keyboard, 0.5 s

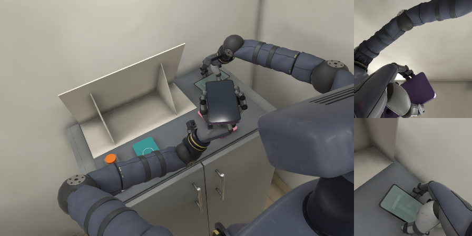R 61 703 873, 0 100 0, -56 0 83, 66, tips 15 6 124, 24 87 125, 6 87 126, -10 41 63, -21 39 57. L 55 456 504, 1 -99 13, -100 0 1, 65, tips 15 -7 124, 24 -87 126, 6 -87 125, -10 -43 56, -22 -42 51. Base. Camera 739, -9 72 69, 99 12 0

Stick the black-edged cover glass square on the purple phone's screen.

R> r54 s2 x15 L> r1 w1 i2 x15
